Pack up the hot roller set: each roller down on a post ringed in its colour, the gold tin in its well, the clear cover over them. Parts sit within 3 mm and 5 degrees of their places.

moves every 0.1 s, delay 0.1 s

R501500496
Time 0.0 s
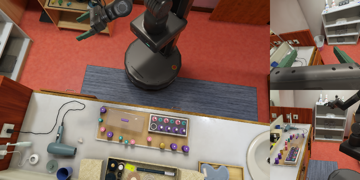C574 R434670370410537476484523596110e532589429

R501501495498502499500
R501503493495505498460
R501505489492508498460
R501508487489511497460
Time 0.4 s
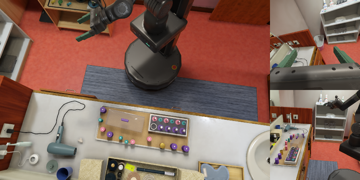C574 R434671369410537479489528595110e531589428

R501511486488513496500
R502511486487514496460
R502511486487513496460
R502511486487513496462
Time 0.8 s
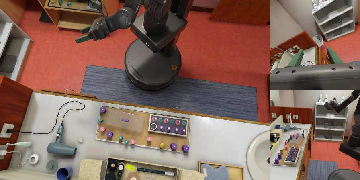C574 R435675363409540489510546588070e524589420

R501512486488514496500
R501512485488513496500
R502512485488513496500
R502512486488514496500
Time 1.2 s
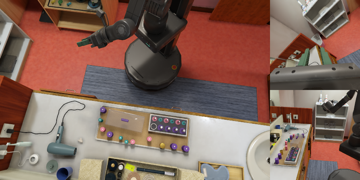C574 R435680358410544499530561573032e519591410

R502513486488514496500
R502513486488514496500
R502512486488514496500
R502512486488514496500
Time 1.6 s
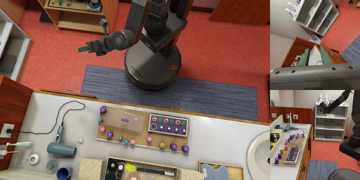C574 R437685352414551510548571552032e517593400

R502513486489514496500
R502513486489514496500
R502513485489514496500
R502513485489514496500
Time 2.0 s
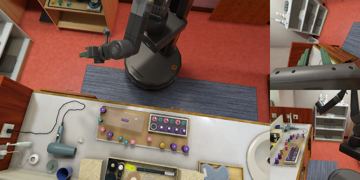C574 R438690347421559518561574527032e515596392

R502513485489514495500
R502513486489514495500
R502513486489515495500
R502513485490515495500
